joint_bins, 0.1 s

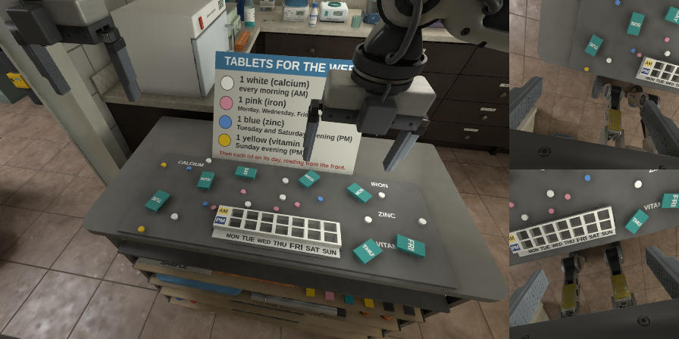R joints 99 30 -84 106 -80 97 -102, 396 -78 263, 0 0 -100, 0 -100 0, 110. L joints -32 123 44 104 -62 90 -144, 403 316 332, 1 1 -100, 3 -100 -1, 110. Torso joints 416. Base. Camera 118 14 509, 67 13 -73, 18 -98 0

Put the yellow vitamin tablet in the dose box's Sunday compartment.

128 128 128 128 128 128 128 255 137 124 115 131 124 126 130 255 128 128 128 128
